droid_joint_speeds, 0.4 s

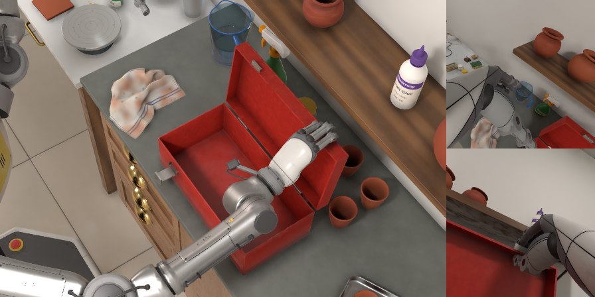R joints 79 18 -52 53 -147 -6 -134, 826 214 317, 54 76 -38, 34 22 91, 5, tips 17 43 132, 24 61 134, 6 67 134, -11 65 131. L joints 58 124 -15 127 -86 97 -32, 401 430 440, 74 -8 -67, 10 -97 23, 104, tips 9 10 133, 25 -112 135, 7 -113 135, -11 -113 131. Torso joints 702. Camera 766 -679 1621, -9 53 -85, 98 19 1

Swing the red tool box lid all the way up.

[0.03, 0.01, -0.04, -0.02, 0.00, -0.01, 0.03, 1.00, 0.003, 0.003, -0.001, 0.000, -0.003, -0.002, 0.000, 0.000, 0.000, 0.000, 0.000, 0.000, 0.00, 0.00, 0.00, 0.00, 0.00, 0.00, 0.00, 0.00, 0.000, 0.000, 0.000, 0.000, 0.000, 0.000, 0.000, 0.000, 0.000, 0.000, 0.000, 0.000, 0.000]
